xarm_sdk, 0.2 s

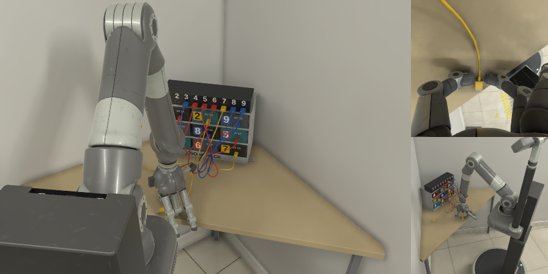R 472 -4 3, -4 4 -100, -81 -59 1, 15, tips 0 -20 157, 30 124 157, 0 18 160, -30 123 158. Base. Camera -419 -239 955, 80 10 -59, 12 -99 -1
arm.set_servo_cartesian([472.0, -3.8, 3.1, 179.5, 3.1, -54.1])
arm.set_gripper_position(83)
arm.move_thumb(0.0, -19.9, 157.4)
arm.move_index(30.3, 124.1, 157.4)
arm.move_middle(0.0, 18.3, 159.6)
arm.move_ring(-30.3, 123.4, 158.2)
base.move(0.0, 0.0, 0.0)

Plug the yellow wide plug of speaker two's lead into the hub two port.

arm.set_servo_cartesian([471.6, -4.1, 1.7, 179.4, 3.2, -54.2])
arm.set_gripper_position(35)
arm.move_thumb(0.0, -15.9, 157.4)
arm.move_index(30.3, 124.4, 157.2)
arm.move_middle(0.0, 13.3, 159.6)
arm.move_ring(-30.3, 125.4, 156.9)
base.move(0.2, 0.0, 0.0)
